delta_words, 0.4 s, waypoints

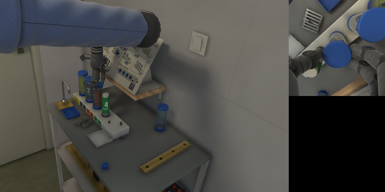R -195 619 1141, 0 100 0, 10 0 100, 49, tips 0 -37 176, 15 35 178, -15 34 178. Base. Camera 814, 4 51 86, 100 -8 0

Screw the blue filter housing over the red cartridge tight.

R left 1 up 5 away 1 cw 28 close 13t500500500i500500500m500500500 B500500500
